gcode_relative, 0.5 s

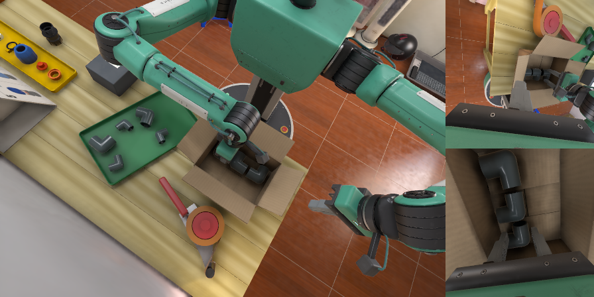R 477 59 66, 0 0 -100, 100 0 0, 44. L 534 305 233, 0 -42 -91, 1 -91 42, 0. Base. Camera 751 117 767, -37 -11 -92, -54 83 12

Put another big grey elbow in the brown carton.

T1 G91 G1 X5.8 Y-51.6 Z88.8 A0.0 B-0.1 C4.7 S46.9
